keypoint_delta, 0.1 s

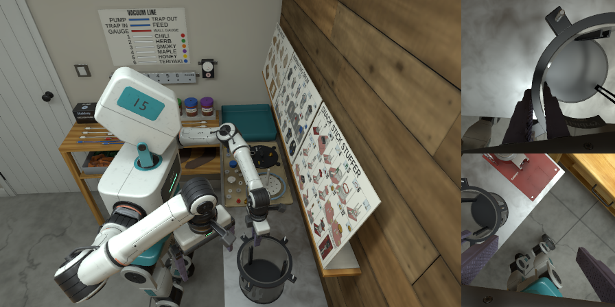R -67 702 378, 0 100 0, -81 0 -58, 128. L 94 996 618, 0 100 0, 25 0 -97, 16. Base. Camera 1997, 0 66 75, 100 1 0

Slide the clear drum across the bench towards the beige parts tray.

R500500500 L499499503496499516504499485 B500500500
